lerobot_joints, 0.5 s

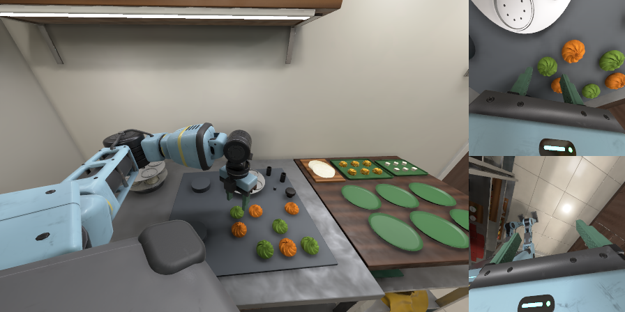R joints 45 124 11 120 -47 95 -149, 314 -386 1153, 0 0 -100, 0 -100 0, 110. L joints 106 69 -75 120 88 -95 59, 428 336 911, 0 0 -100, 14 -99 0, 56. Torso joints 388. Base. Head 49 32. Camera 180 67 1313, 56 64 -52, 75 -66 0
{"right_j1.pos": 44.5, "right_j2.pos": 124.5, "right_j3.pos": 11.1, "right_j4.pos": 120.4, "right_j5.pos": -46.6, "right_j6.pos": 95.4, "right_j7.pos": -149.2, "right_grip.pos": 100, "left_j1.pos": 105.8, "left_j2.pos": 69.2, "left_j3.pos": -75.3, "left_j4.pos": 120.4, "left_j5.pos": 87.6, "left_j6.pos": -95.1, "left_j7.pos": 58.5, "left_grip.pos": 51, "t1.pos": 387.8, "forward.pos": 0.0, "left.pos": 0.0, "turn_left.pos": 0.0, "pan.pos": 48.8, "tilt.pos": 31.6}

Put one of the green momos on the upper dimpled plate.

{"right_j1.pos": 44.5, "right_j2.pos": 124.4, "right_j3.pos": 11.1, "right_j4.pos": 120.4, "right_j5.pos": -46.6, "right_j6.pos": 95.3, "right_j7.pos": -149.2, "right_grip.pos": 100, "left_j1.pos": 104.3, "left_j2.pos": 69.2, "left_j3.pos": -75.9, "left_j4.pos": 120.4, "left_j5.pos": 86.1, "left_j6.pos": -93.6, "left_j7.pos": 58.1, "left_grip.pos": 51, "t1.pos": 387.8, "forward.pos": -0.1, "left.pos": 0.1, "turn_left.pos": 0.0, "pan.pos": 48.7, "tilt.pos": 31.6}
